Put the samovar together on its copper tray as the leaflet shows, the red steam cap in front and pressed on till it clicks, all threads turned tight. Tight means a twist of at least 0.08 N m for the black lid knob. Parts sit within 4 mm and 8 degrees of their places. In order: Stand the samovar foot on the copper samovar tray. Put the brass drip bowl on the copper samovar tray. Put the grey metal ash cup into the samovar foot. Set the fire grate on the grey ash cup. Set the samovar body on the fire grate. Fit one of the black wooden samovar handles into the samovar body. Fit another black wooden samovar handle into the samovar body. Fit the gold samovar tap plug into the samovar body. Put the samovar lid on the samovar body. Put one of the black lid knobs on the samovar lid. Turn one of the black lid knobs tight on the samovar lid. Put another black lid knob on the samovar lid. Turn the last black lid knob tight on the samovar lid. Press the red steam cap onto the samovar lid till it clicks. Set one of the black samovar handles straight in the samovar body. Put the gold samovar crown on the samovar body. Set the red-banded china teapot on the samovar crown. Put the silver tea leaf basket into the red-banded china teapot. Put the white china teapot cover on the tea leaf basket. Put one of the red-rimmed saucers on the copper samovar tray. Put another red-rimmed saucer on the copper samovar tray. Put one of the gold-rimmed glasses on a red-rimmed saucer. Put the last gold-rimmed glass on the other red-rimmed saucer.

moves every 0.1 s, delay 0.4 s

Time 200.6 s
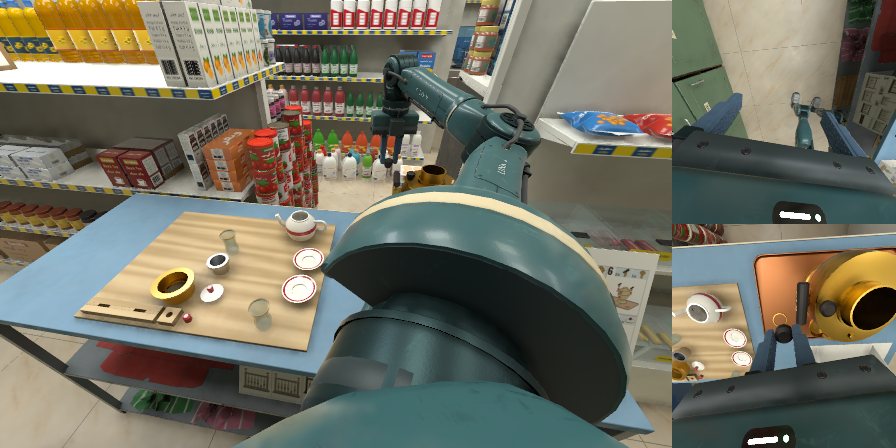C538 R539575414500600500600500509024e563539347 L363566195500600500546500589110e413506140 E437538

R554490499500458500500e507480488
R553493510500457500500
R542510516500459500500
R531527517500462499500
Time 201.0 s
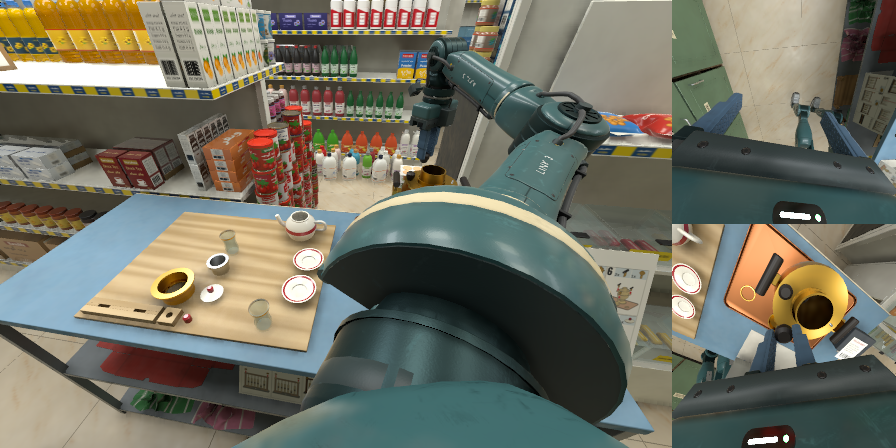C538 R561569407500600499576500565024e575533337 L363566195500600500546500589110e413506140 E437538

R517534512500468499500
R508532506500474499500
R502523502500482500500
R500514501500489500500
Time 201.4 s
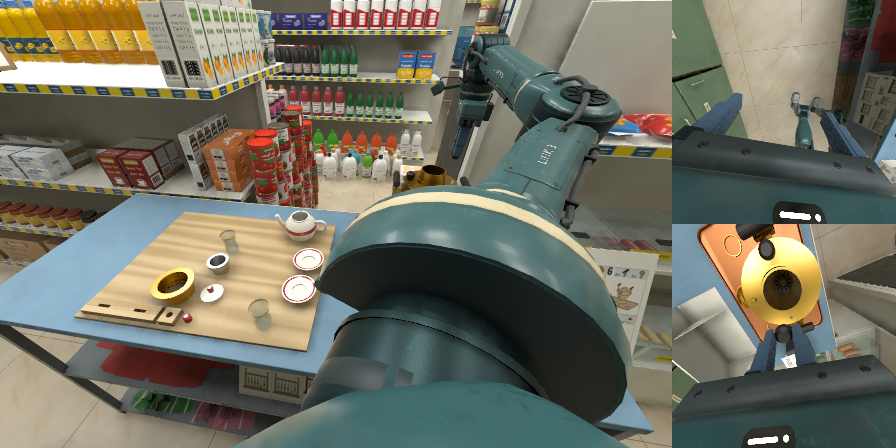C538 R581569410500600500526500597024e575528336 L363566195500600500546500589110e413506140 E437538

R499507500
hold
R500500500500500500500
hold
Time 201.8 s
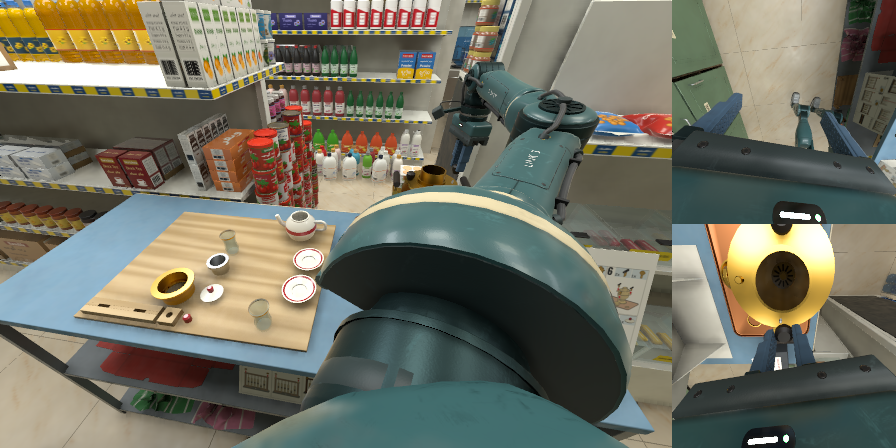C538 R584580413500600500493500600024e573532339 L363566195500600500546500589110e413506140 E437538

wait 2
R500501499
R500503498
R500504498
R500504498
R500505498
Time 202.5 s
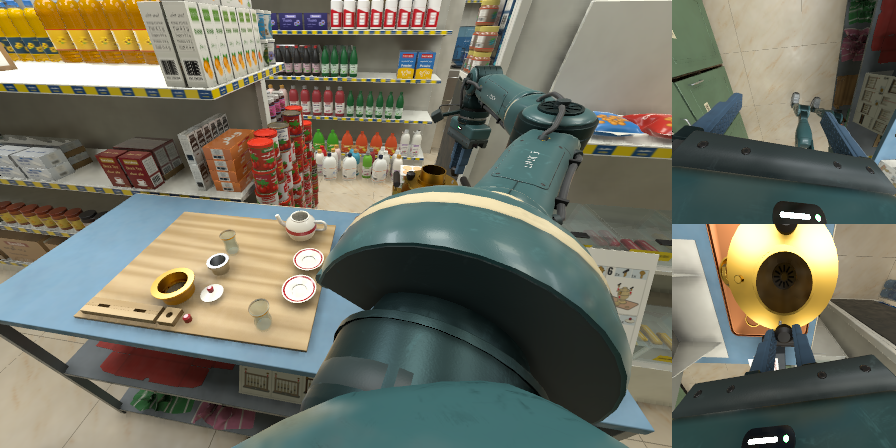C538 R584582413500600500490500600024e573533339 L363566195500600500546500589110e413506140 E437538

R499505499
R499506499
R500506500
R501505500501500500500
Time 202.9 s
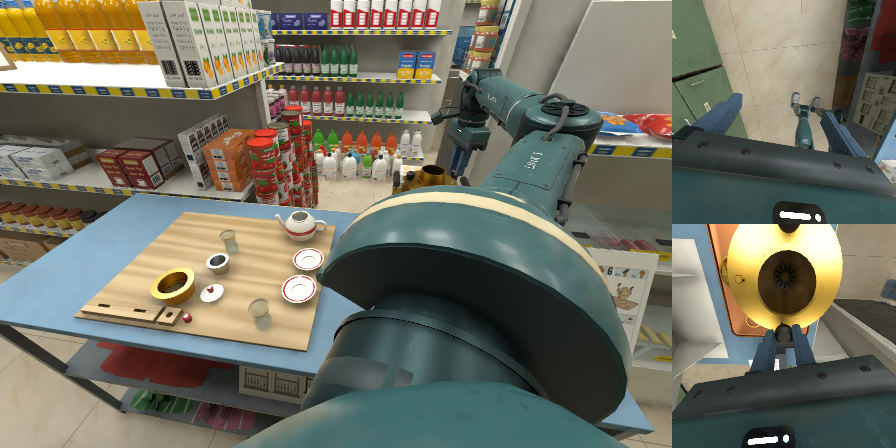C538 R584583412501600500490500600024e575533338 L363566195500600500546500589110e413506140 E437538

R500504501
R500503500
R500502500
R500502500
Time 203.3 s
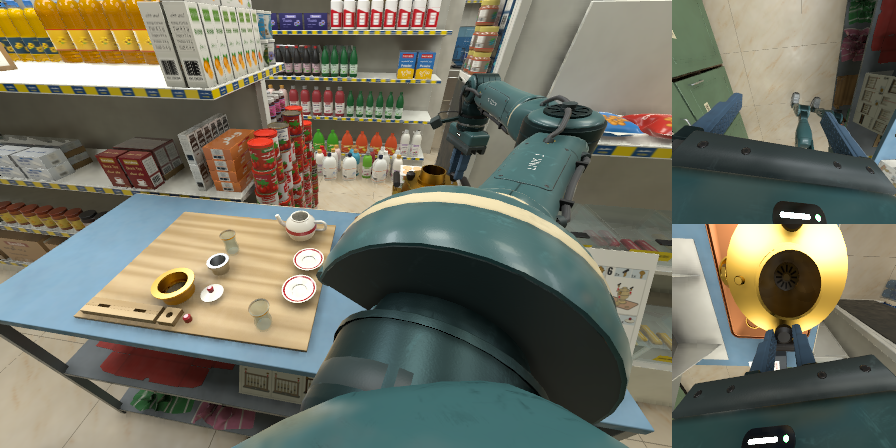C538 R584585411500600500490500600024e575534337 L363566195500600500546500589110e413506140 E437538

hold
hold
R500500500
hold
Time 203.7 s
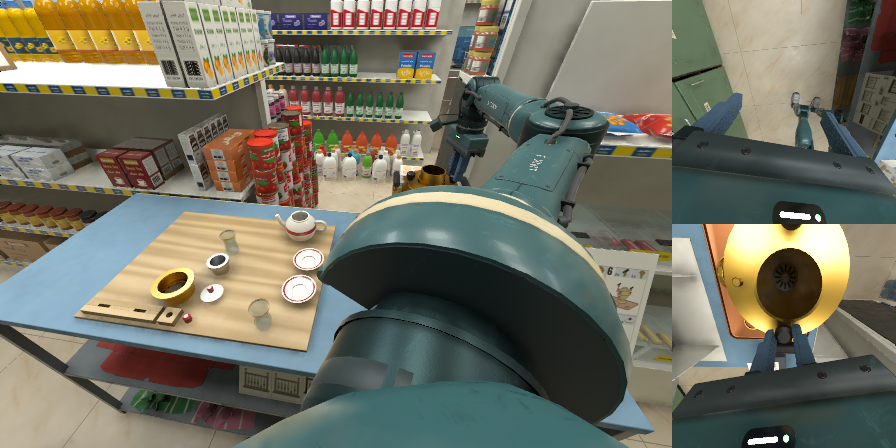C538 R584587412500600501490499600024e576534337 L363566195500600500546500589110e413506140 E437538

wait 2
R500501500500508500504
R500501500500519500500
R500501500500534500500
R500501500500547501500
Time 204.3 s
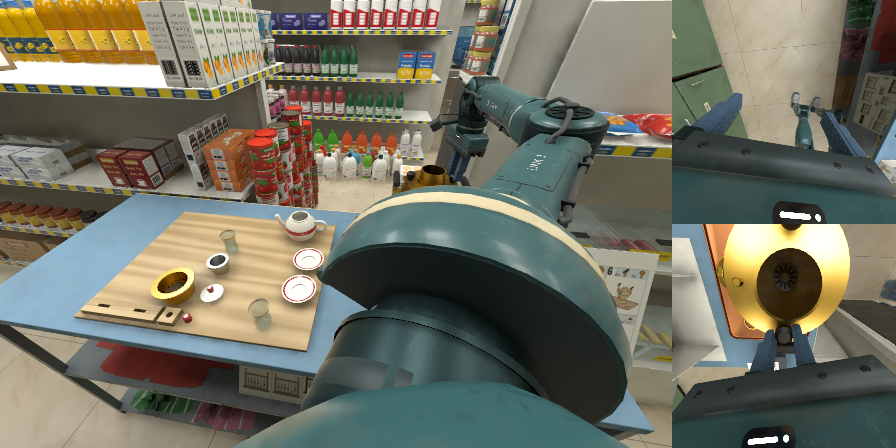C538 R584587411500600501490499600024e576534336 L363566195500600500546500589110e413506140 E437538

R500501500500553501500
R500501500500554501500e500500501
R500501500500555500500
R500501500500554500500
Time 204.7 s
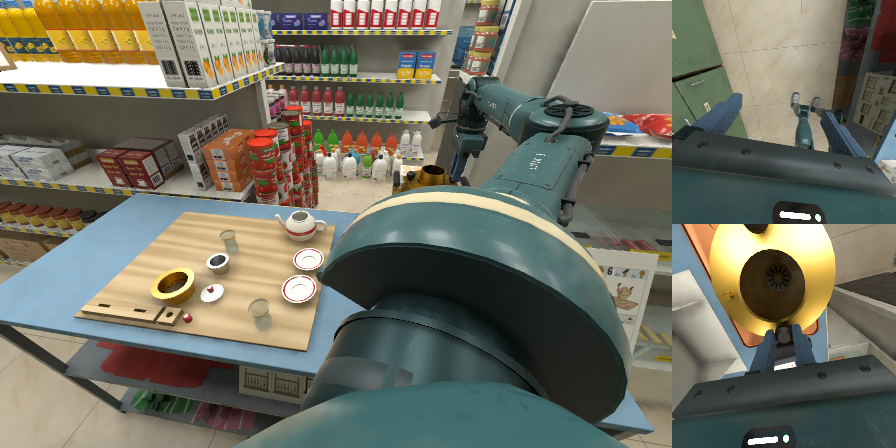C538 R584587412500600501526499597024e576533337 L363566195500600500546500589110e413506140 E437538

R500501500500554501500
R500501500500555501500e500500501
R500501500500554500500
R500501500500554500500
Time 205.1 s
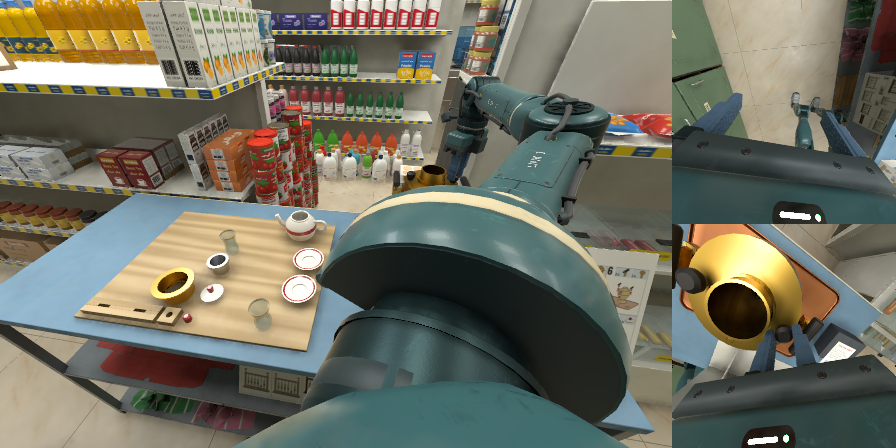C538 R584586412500600501587499549024e576532337 L363566195500600500546500589110e413506140 E437538

R500501500500554501500
R500501500500555501500e500500500
R500501500500554500500
R500501500500555500500
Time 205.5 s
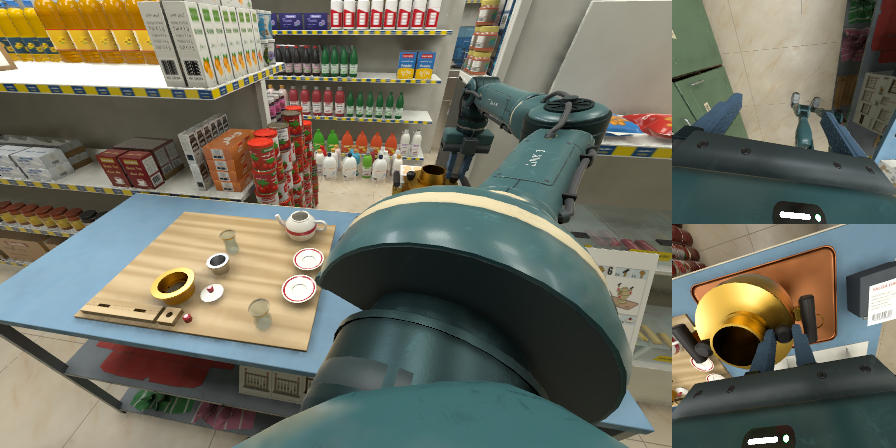C538 R584587411500600501596500473024e576532336 L363566195500600500546500589110e413506140 E437538

R500501500500554501500
R500501500500552501500e500500500
R500500500500533500500
R500500500500512500500
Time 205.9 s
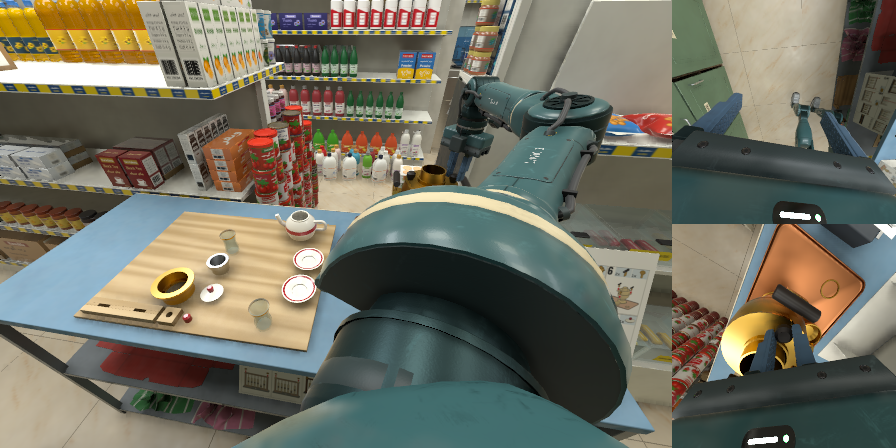C538 R584586412501600501548501412024e575531336 L363566195500600500546500589110e413506140 E437538

hold
hold
R500500500500500500510
R500500500500500500507
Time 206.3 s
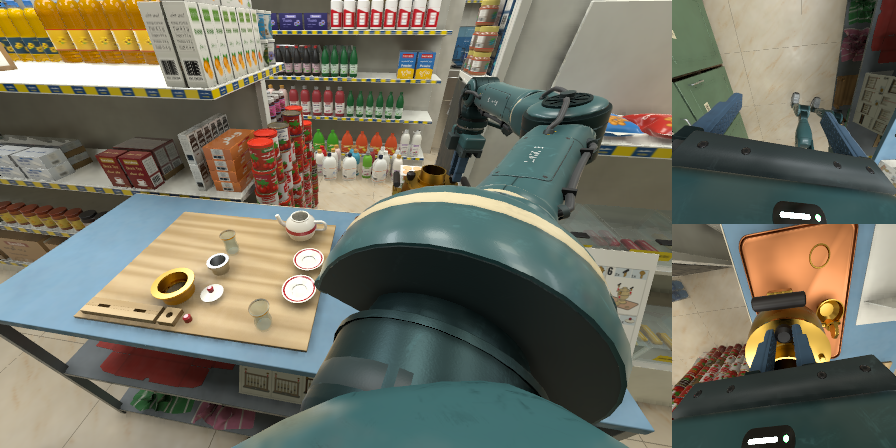C538 R584587411501600501491501400024e575530336 L363566195500600500546500589110e413506140 E437538

hold
hold
R500494500500495500500
R500483500500488500500
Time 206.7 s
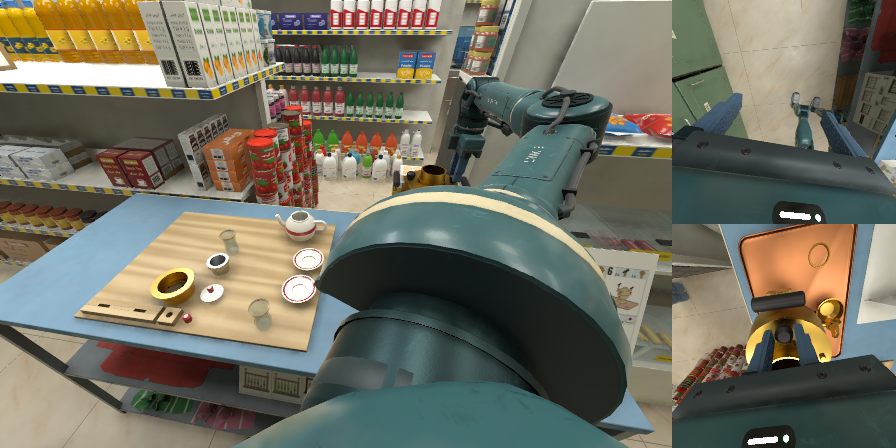C538 R584587411501600501491501400033e575530336 L363566195500600500546500589110e413506140 E437538

R500481500500475500500
R500489500500460500500
R500498500500451499500
R500500500500448499500
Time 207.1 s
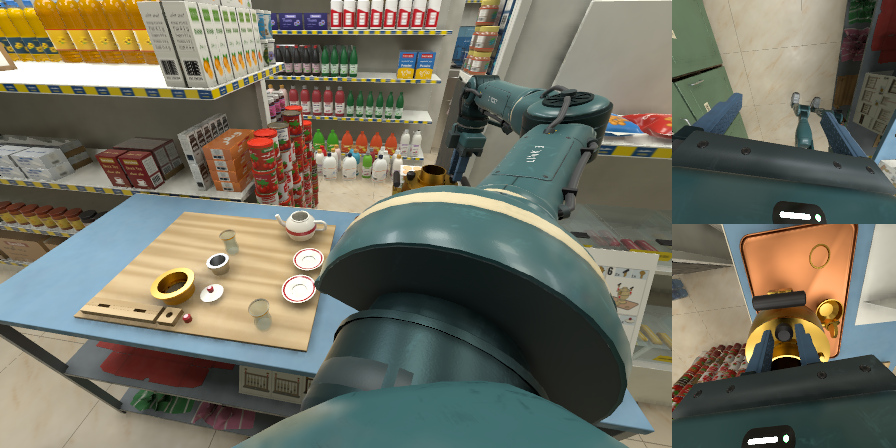C538 R584585411500600501496501400031e575530336 L363566195500600500546500589110e413506140 E437538

R500500500500447500500e501504501
R500500500500447500500
R500501500500447500500
R500500500500447499500
